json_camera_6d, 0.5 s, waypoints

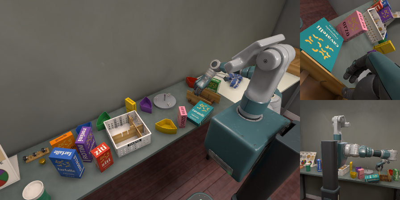R 347 -48 1303, -16 63 76, -73 44 -52, 14, tips 15 32 124, 24 61 125, 6 61 125, -10 40 66, -21 39 59. Base. Camera 921, -1 -76 -65
{"arm": {"position": [0.347, -0.048, 1.303], "rotation": [0.660, 0.641, -0.393, -0.735, 0.440, -0.516], "gripper": 0.014, "thumb": [0.015, 0.032, 0.124], "index": [0.024, 0.061, 0.125], "middle": [0.006, 0.061, 0.125], "ring": [-0.010, 0.040, 0.066], "little": [-0.021, 0.039, 0.059]}, "base": [0.000, 0.000, 0.000]}

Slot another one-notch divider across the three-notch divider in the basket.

{"arm": {"position": [0.346, -0.023, 1.321], "rotation": [0.659, 0.641, -0.393, -0.736, 0.444, -0.511], "gripper": 0.014, "thumb": [0.015, 0.032, 0.125], "index": [0.024, 0.061, 0.125], "middle": [0.006, 0.061, 0.125], "ring": [-0.010, 0.040, 0.066], "little": [-0.021, 0.039, 0.059]}, "base": [0.000, 0.000, 0.000]}
